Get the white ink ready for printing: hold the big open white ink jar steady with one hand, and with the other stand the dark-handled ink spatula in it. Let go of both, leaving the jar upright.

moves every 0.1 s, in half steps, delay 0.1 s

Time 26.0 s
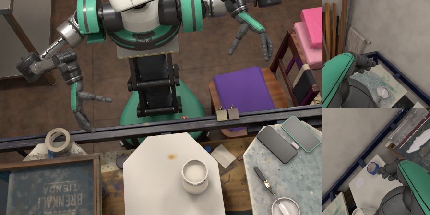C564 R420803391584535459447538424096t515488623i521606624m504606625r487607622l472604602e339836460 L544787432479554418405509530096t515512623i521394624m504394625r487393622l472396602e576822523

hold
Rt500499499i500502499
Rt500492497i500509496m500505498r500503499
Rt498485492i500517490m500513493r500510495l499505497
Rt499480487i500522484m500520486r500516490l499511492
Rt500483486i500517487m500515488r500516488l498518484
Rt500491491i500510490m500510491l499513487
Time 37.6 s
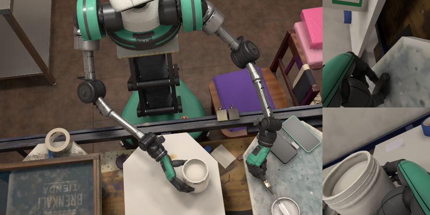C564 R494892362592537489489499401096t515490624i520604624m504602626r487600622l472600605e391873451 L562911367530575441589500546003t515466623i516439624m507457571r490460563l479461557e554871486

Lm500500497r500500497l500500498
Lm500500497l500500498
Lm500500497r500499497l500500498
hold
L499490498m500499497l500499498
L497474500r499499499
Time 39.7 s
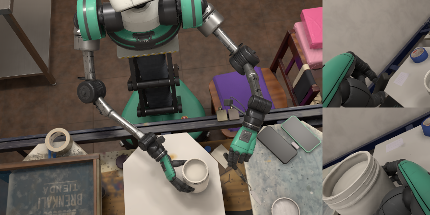C564 R494892362592537489489499401096t515490624i520604624m504602626r487600622l472600605e391873451 L527844361476588460537547580004t515466623i516439625m507456563r490458556l478458551e551858471

Ri500497501r500497501 L457428500515478542500
L462434498518478543500
L464440501518476543500
Rr500498500 L469446503518476540500e492484488
Rr500499500 L470454505518476540500
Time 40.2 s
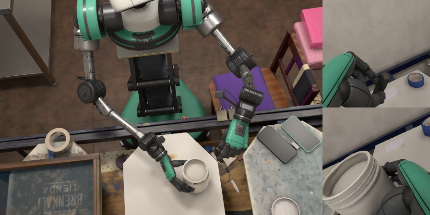C564 R494892362592537489489499401096t515490624i521604624m504602626r487600622l472600605e391873451 L516827362452580465502541591004t515466623i516439625m507456563r490458556l478458551e546853465

L473462505518474540500
Rr500498500 L475468505518474540500
Rt501514503 L478474505518474537500
L480482507518474537500
Rr500497501 L480490507519474534500
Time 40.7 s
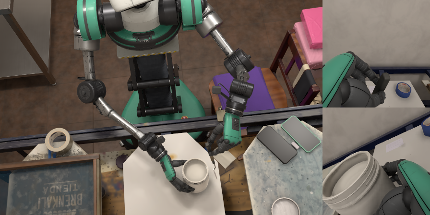C564 R494892362592537489489499401096t515490624i521604624m504602626r487600622l472600605e391873451 L509817363435567464470521593004t515466623i516439625m507456563r490458556l478458551e544852462

L481496506516476531500
L477504504512482524500
Rr500498500 L473512502510486518500
L476512502506492510500
Ri500498501 L487506500504496505500
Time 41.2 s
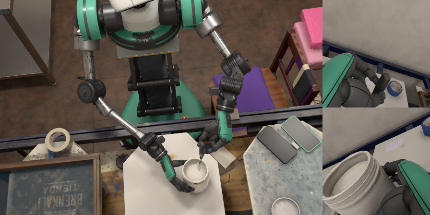C564 R494892362592537489489499401096t515490624i521604624m504602626r487600622l472600605e391873451 L503817365428556459451501587004t515466623i516439625m507456563r490458556l478458551e541854461

hold
hold
Ri500497501
L499510498
L497526500498500501500
L500546503497500505500
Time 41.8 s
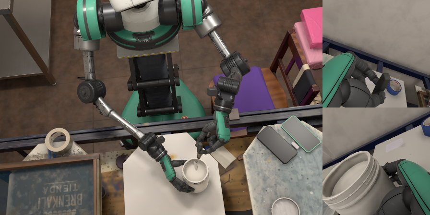C564 R494892362592537489489499401096t515491624i521605624m504602626r487600622l472600605e391873451 L502818365428556459451500587004t515466623i516439625m507456563r490458556l478458551e540855461

L505562506495500510500
L511572509493500511500
L515576511492500512500
L519576513492500512500
L520576512492500512500
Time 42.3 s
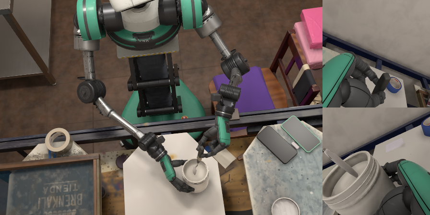C564 R494892362592537489489499401096t515490624i521604624m504602626r487600622l472600605e391873451 L503834366424548456450500587004t515466623i516439625m507456563r490458556l478458551e542869470

L520574512493500511500
L518576508495500510500e506540553
Rt501517504i500492503m500493500r500499500l500498501 L514570507497500508500
L507564502
L502554499
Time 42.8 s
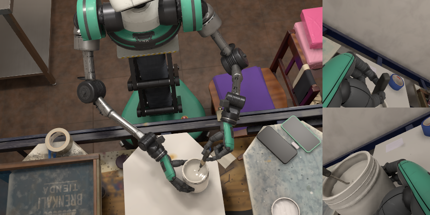C564 R494892362592537489489499401096t515490624i521604624m504602626r487600622l472599605e391873451 L508852369420538454450500587004t515466623i516439625m507456563r490458556l478458551e543881484

L499546498
L500536500
L500526500
L502516499
hold
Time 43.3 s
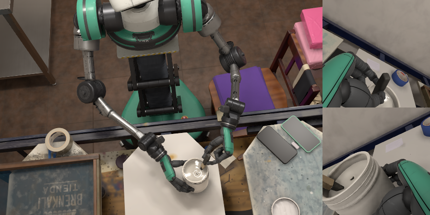C564 R494892362592537489488500401096t514489623i521605625m504601626r487600622l472598606e391873451 L508863369420538454450500587004t515466623i516439625m507456563r490458556l478458551e542885488

hold
hold
hold
Lt502482494i503517494m500499500r500499500
Lt501492498i501508498
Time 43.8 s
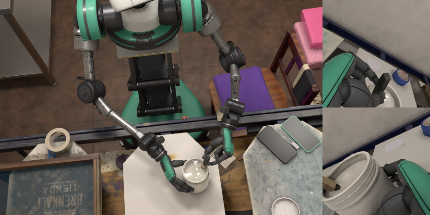C564 R494892362592537489488500401096t514489623i521605625m504601626r487600622l472598606e391873451 L508864369420538454450500587004t515466623i516439625m507456563r490458556l478458551e542885489

Lt500501500i500500499m500501500r500501500
Li500499500m500501500r500501500
L500500500t500502500i500499500
Lt500502500i500498500
Lt500504500i500497500
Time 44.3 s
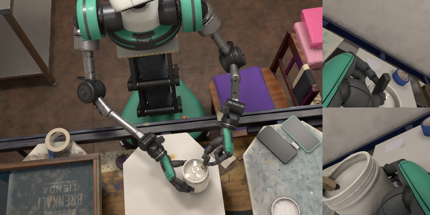C564 R494892362592537489488500401096t514489623i521605625m504601626r487600622l472598606e391873451 L508864369420538454450500587007t515468624i515437625m507456563r490458556l478458551e542885489

Lt500506500i500495500m500499504r500500503l500502504
Lm500501507r500501504l500501503
Lm499501509r500501507l501502505
Rt501519504m500493500 Lt501502500i500498500m499501507
Rt501516503i500493502m500495500r501500500l500501500 L508496503t501504501i500496501m500500502r500501504l500500502
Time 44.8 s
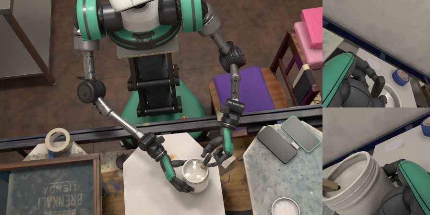C564 R494892362592537489488500401096t514489623i521605625m504601626r487600622l472598606e391873451 L508864369420538454450500587015t515475624i515432625m507457570r490459560l478460554e542885489

Rt501509502i500495501m500499500r500502500l500502499 L518490508t500503501i499498501m500500502r500500502l500500502
Rt501497498i500503498m500507498r500508498l500508495 L531482518t500506500i500495500r500500502
Rt501496499i500503499m500502500r500503500l500505497 L542476525t500501500i500500499l500500502
R490496501i500504499m500506499r500506499l500507496 L547470528t500505500i500495500m500499501l500500502
R474488504t500495498i500503499r500504499l500504497 L550466531t500501500i500499500r500500501
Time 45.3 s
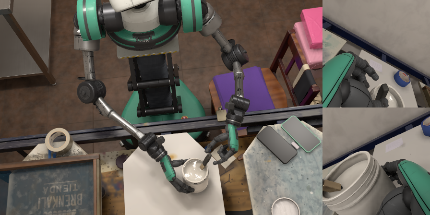C564 R494892362592537489488500401096t515489623i521605624m504604625r487604621l473601604e391873451 L512862371420538454450500587023t515480624i515427626m506457574r490459565l478460558e545884491

R456480506t500492496i500506496m500509496r500510496l499509494 L547462531t500506500i500493500
R443474507t500494497i500506497m500505498r500505498l499503498 L546460529t500501500i500499500
R436470508t500496497i500505497m500505497r500505497l499505496 L542462525t500506500i500495500
R433466508t500498499r500502499 L537466521t500501500i500499500
R440468507t500497498i500503497m500504497r500504497l500507495 L528472518t500506500i500494500
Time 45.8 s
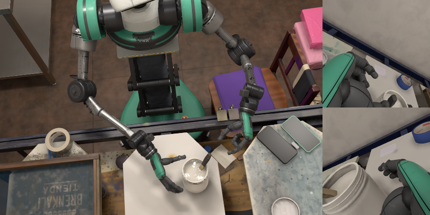C564 R484888363592537489488500401096t515480619i521613620m504612622r487613618l472606601e379872451 L525853379420538454450500587029t515484624i515422625m506456574r490459566l478460559e552880495

R447470506t500495497i500504498m500504498r500504497 L523476515t500508500i500492500
R458474507t499492495i500509494m500509494r500508494l499510492 L513484510
R466478503t498492495i500509493m501510493r500509494l498511490
R479488503t499495496i500507494r500508494
R490494501t501497497
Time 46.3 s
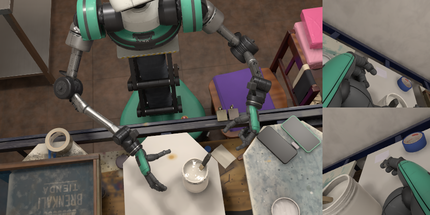C564 R470880365592537489488500401096t514471614i521622614m504622615r487622612l472617592e367868453 L531847382420538454450500587044t515493624i515413625m506456574r490459566l478460559e555878496

Rt501498498m500501499
hold
hold
L500500500
hold
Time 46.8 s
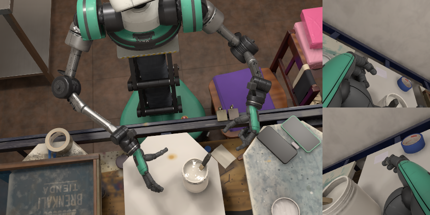C564 R469879365592537489488500401096t515468611i521625611m504626612r487627608l470622588e365867453 L531847382420538454450500587044t515494624i515413625m506456574r490459566l478460559e555878496

hold
hold
hold
hold
hold
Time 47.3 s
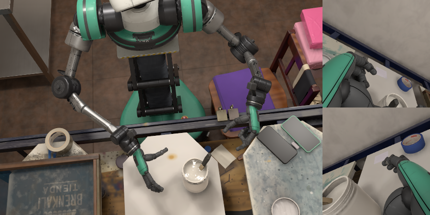C564 R469879365592537489488500401096t515468611i521625611m504626612r487627608l470622588e365867453 L531847382420538454450500587044t515494624i515413625m506456574r490459566l478460559e555878496

hold
hold
hold
hold
hold
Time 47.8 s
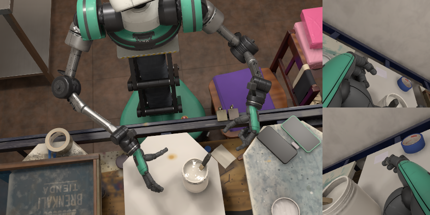C564 R469879365592537489488500401096t515468611i521625611m504626612r487627608l470622588e365867453 L531847382420538454450500587044t515494624i515413625m506456574r490459566l478460559e555878496

done
